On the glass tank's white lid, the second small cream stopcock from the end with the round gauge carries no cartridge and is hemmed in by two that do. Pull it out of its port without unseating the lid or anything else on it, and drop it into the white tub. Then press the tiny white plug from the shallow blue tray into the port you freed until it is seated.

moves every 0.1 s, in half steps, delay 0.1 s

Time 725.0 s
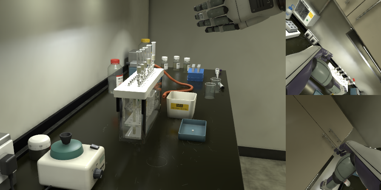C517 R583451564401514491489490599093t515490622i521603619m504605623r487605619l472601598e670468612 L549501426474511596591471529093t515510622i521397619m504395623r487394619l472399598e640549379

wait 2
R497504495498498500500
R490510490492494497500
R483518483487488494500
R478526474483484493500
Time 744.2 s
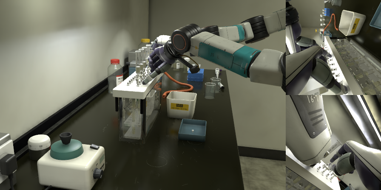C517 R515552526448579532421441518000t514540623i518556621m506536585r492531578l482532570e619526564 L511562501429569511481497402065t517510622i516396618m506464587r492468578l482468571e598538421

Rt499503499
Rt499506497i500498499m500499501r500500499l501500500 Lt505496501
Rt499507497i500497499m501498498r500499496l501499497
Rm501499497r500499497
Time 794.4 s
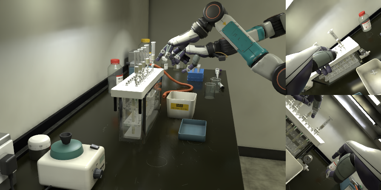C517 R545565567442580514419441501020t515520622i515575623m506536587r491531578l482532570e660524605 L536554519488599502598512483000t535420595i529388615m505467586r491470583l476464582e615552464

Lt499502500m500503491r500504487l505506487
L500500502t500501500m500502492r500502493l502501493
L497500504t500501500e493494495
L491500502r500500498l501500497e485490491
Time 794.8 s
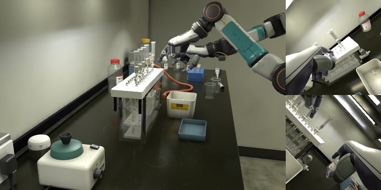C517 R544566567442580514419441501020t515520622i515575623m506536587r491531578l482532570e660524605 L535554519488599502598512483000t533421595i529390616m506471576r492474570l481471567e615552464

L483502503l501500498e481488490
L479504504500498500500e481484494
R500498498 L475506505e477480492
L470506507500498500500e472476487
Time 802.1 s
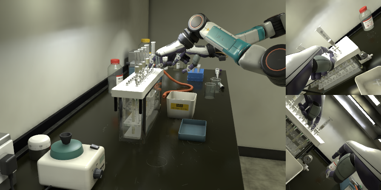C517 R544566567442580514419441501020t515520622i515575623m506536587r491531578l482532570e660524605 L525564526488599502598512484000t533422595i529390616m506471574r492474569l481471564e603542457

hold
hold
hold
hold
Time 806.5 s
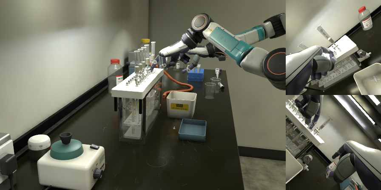C517 R544566567442580514419441501020t515520622i515575623m506536587r491531578l482532570e660525605 L528564525488599502598512484000t533422595i529390616m506471574r492474569l481471564e604544456

Li500501500
Li500502501
Li500499499
Li500499499
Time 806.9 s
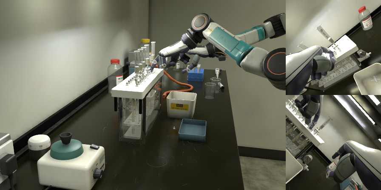C517 R544566567442580514419441501020t515520622i515575623m506536587r491531578l482532570e660525605 L528564525488599502598512484000t533422595i529390616m506471574r492474569l481471564e604544456

L502496498i500497498
L509492498i500500499
L515486497i500501500
L522480492i500501501
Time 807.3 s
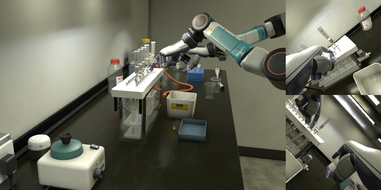C517 R545566567442580515419441501020t515520622i515575623m506536587r491531578l482532570e660525605 L529564525488599502598512484000t533422595i529389615m506471574r492474569l481471564e604544456

L529478485500502500500
L538482481498508500500
L539490479498518498500
L529500477496528497500e497508451
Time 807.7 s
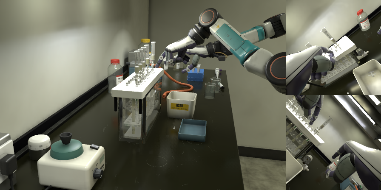C517 R544566567442580514419441501020t515520622i515575623m506536587r491531578l482532570e660525605 L535560523488599502598512482000t533422595i529389616m506471574r492474569l481471564e605547452

L520504477496532497500e491498441
R502498500 L519506477497534495500
L518510479497536495500
L516512479497536495500
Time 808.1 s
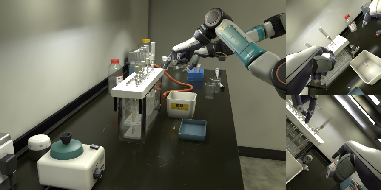C517 R544566567442580514419441501020t515520622i515575623m506536587r491531578l482532570e660524605 L540560517491600502591509459000t533422595i529389616m506471574r492474569l481471564e604548440

R500500500 L512516480496536497500
L508518481496534497500
L508520481497534495500
L505524483497534495500
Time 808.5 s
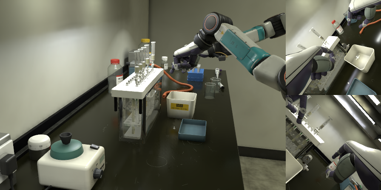C517 R544566567442580514419441501020t515520622i515575623m506536587r491531578l482532570e660525605 L543564513493600501576506436000t533422595i529389616m506471574r492474569l481471564e604548432

L503526482496534497500
L505524483498536498500
R500500500 L503526484499536496500
R500500502 L500526488497534495500
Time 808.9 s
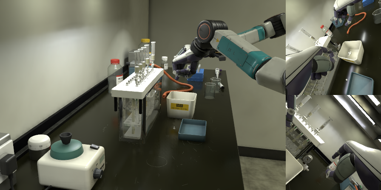C517 R545565567442580514419441501020t515520622i515575623m506536587r491531578l482532570e660525605 L544570509496600500557502418000t533422595i529389616m506471574r492474569l481471564e605547426

L502526488496534497500
L505524485496534497500
L503524482496532497500
L503522484496530497500
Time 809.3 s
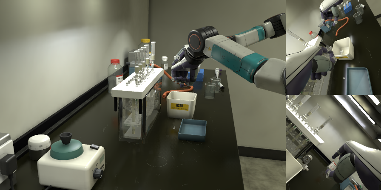C517 R544566567442580514419441501020t515520622i515575623m506536587r491531578l482532570e660525605 L545576506499600498533499406000t533422595i529389616m506471574r492474569l481471564e603545424

L503520486496526497500
L502516490498524498500
L504516491498522498500
L503514492498518500500
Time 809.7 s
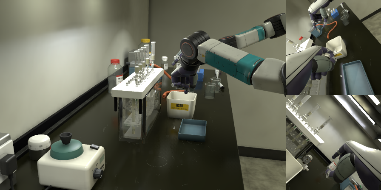C517 R544566567442580514419441501020t515520622i515575623m506536587r491531578l482532570e660525605 L545580503500600496512496401000t533422595i529389616m506471574r492474569l481471564e602544424

L501510492498514500500
L501508494498512498500
L501506496498508500500
L500502498500504500500
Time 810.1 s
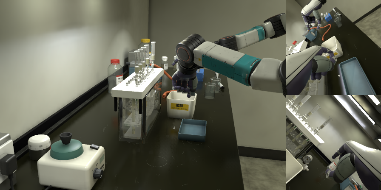C517 R544566567442580514419441501020t515520622i515575623m506536587r491531578l482532570e660525605 L545583501500600495500495400000t533422595i529389616m506471574r492474569l481471564e601543425

hold
hold
R502498498
R500498500
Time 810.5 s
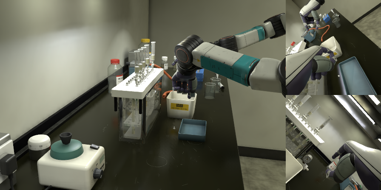C517 R545566567442580515419441501020t515520622i515575623m506536587r491531578l482532570e660525605 L546583502500600495498495400000t533422595i529389616m506471574r492474569l481471564e601543426

R498500500
R498498498 L498500498
R500498498 L498500498
hold
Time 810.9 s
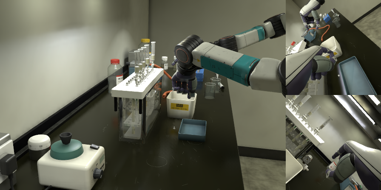C517 R544566567442580514419441501020t515520622i515575623m506536587r491531578l482532570e660525605 L545583501500600495498495400000t533422595i529389616m506471574r492474569l481471564e601543426

hold
hold
hold
Lt500504503i499501500
Lt498522518i495502501m500498503r500500501
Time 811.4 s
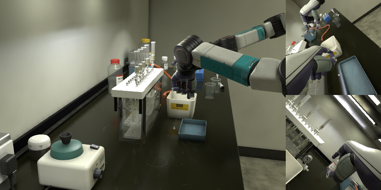C517 R544566567442580514419441501020t515520622i515575623m506536587r491531578l482532570e660525605 L545584501500600495499495400000t533422595i529390616m506471574r492474569l481471564e601543426

Lt493544527i491505502m501497506r500498504l501499501
Lt487571524i492506503m501496508l501499502
Lt488560512i493505502m501497507r499496507l501497505
Lt489539502i495503501m500496506
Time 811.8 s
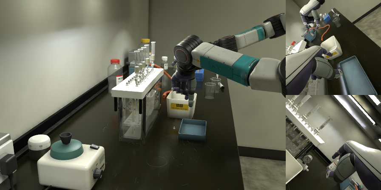C517 R544566567442580514419441501020t515520622i515575623m506536587r491531578l482532570e660525605 L545584501500600495499495400031t524477625i520395618m507468581r492472572l481470566e601543426

L504498501t493523497i497501500m500496505l500498504
Lr500499502
Lt498507498l501499501
L497502504t499498499i499504501
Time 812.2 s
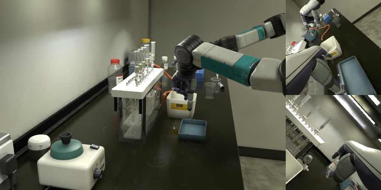C517 R544566567442580514419441501020t515520622i515575623m506536587r491531578l482532570e660525605 L545584501500600495499495400063t515509623i516397619m507464587r491469577l481468570e601543426

L495506503t500493499i500507502
L491508504t500490500i500509503
L489510504t500490500i500507502
L489512502t500490496i499507501
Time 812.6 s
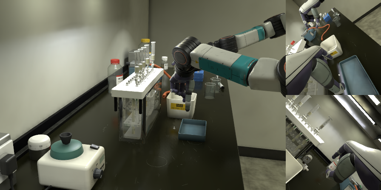C517 R544566567442580514419441501020t515520622i515575623m506536587r491531578l482532570e660525605 L543585502500600495498495400052t515501622i516405621m507464587r491469578l481468570e600542427

L487516502t500489488i499508494
L485518505t500491487i500510489
L482518507t501492489i501510484
L482518507t501492493i502510488
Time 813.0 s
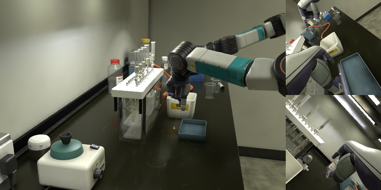C517 R544566567442580514419441501020t515520622i515575623m506536587r491531578l482532570e660525605 L540589503501600495498495400033t515487610i515416614m507464587r491469578l481468570e600542431

L483518505t502490495i502510494
L485518505t501490497i501510498
L483518505t501490499i501510500
L484520507t500491499i501508499
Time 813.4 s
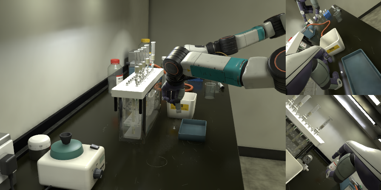C517 R544566567442580514419441501020t515520622i515575623m506536587r491531578l482532570e660525605 L536594504501600495498495400015t517476604i517429605m507464587r491469578l481468570e598540436

L489520504t500494498i501507497m500501498r500500498l501500499
L493520503t500505500i500501500m499500500r500499500l501500500
R500500500 L491522502t500503500i500502500
R498500500 L494522501t500500501i500501501m500500501r500500501
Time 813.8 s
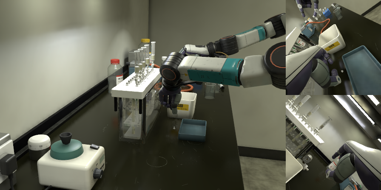C517 R545565567442580514419441501020t515520622i515575623m506536587r491531578l482532570e660525605 L534598505501600495498495400007t517472604i518436604m506464586r491469578l482468570e598539441

L498520500
R500498498 L500520500t500496500
R500498498 L500518500t501491496i502509495m500500498r500501498l501500499
L502516500t500500499i500501500m500500499r500500499l501500500
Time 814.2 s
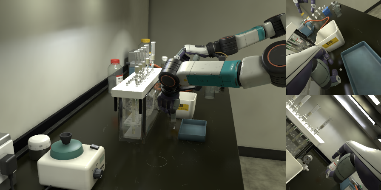C517 R544566567442580514419441501020t515520622i515575623m506536587r491531578l482532570e660525605 L533603505500600495498495400004t517469604i518437604m506464587r492469578l482468570e597538445

R502498500 L502516500t500501501i499498501m500499500l500500501
L502514500t500502502m500500501
L502512500
L502510500
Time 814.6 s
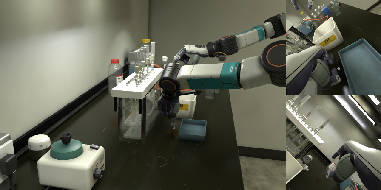C517 R544565567442580514419441501020t515520622i515575623m506536587r491531578l482532570e660525605 L533607505500600495498495400002t518468604i518437604m506464587r492469578l482468570e598538446

L502510498
L500508500
L500506500
L500504500
